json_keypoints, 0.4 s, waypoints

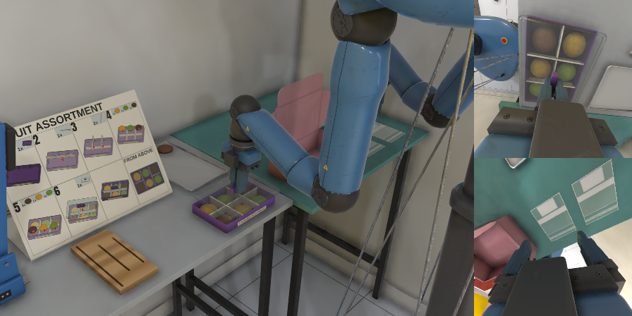R 578 -239 127, 0 0 -100, 0 -100 0, 94. L 432 284 68, 3 5 -100, 94 33 4, 11. Base. Camera -625 843 849, 77 -40 -50, -45 -89 3
{"right": {"points": [578.6, -239.3, 247.1, 578.4, -182.3, 127.1, 578.4, -296.3, 127.1]}, "left": {"points": [428.6, 278.1, 187.4, 447.1, 288.9, 68.2, 417.7, 278.5, 66.8]}, "base": [0.0, 0.0, 0.000]}

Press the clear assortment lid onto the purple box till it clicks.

{"right": {"points": [578.7, -239.2, 247.1, 578.5, -182.2, 127.0, 578.5, -296.2, 127.1]}, "left": {"points": [424.9, 285.6, 179.3, 439.4, 295.0, 60.1, 420.4, 288.3, 59.0]}, "base": [-0.1, -0.1, 0.000]}
